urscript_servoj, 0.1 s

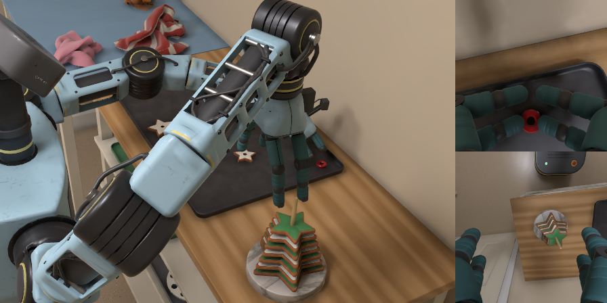R joints -17 145 50 75 140 -115 -60, 399 -258 370, 0 0 -100, 0 100 0, 112, tips 19 -66 131, 19 66 131, -19 66 131, -19 -66 131. L joints 97 14 -114 43 -81 48 -67, 748 156 14, 55 -8 -83, -14 -99 0, 7, tips 19 12 108, 19 -11 107, -19 -15 109, -19 15 109. Torso joints 552. Base. Camera 73 -852 912, 31 73 -61, 93 -37 4
servoj([-0.2941, 2.5327, 0.8658, 1.3037, 2.4519, -2.0121, -1.0480]) # right
rq_move(0) # right
set_thumb([0.019, -0.066, 0.131]) # right
set_index([0.019, 0.066, 0.131]) # right
set_middle([-0.019, 0.066, 0.131]) # right
set_ring([-0.019, -0.066, 0.131]) # right
servoj([1.6944, 0.2466, -1.9977, 0.7482, -1.4213, 0.8399, -1.1652]) # left
rq_move(239) # left
set_thumb([0.019, 0.012, 0.108]) # left
set_index([0.019, -0.011, 0.107]) # left
set_middle([-0.019, -0.015, 0.109]) # left
set_ring([-0.019, 0.015, 0.109]) # left
set_torso([0.552])
set_base([0.000, 0.000, 0.0000])

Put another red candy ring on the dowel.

servoj([-0.2928, 2.5320, 0.8659, 1.3048, 2.4521, -2.0123, -1.0474]) # right
servoj([1.7349, 0.2530, -1.9883, 0.7676, -1.4165, 0.8761, -1.1598]) # left
rq_move(244) # left
set_index([0.019, -0.009, 0.106]) # left
set_middle([-0.019, -0.010, 0.106]) # left
set_ring([-0.019, 0.011, 0.106]) # left
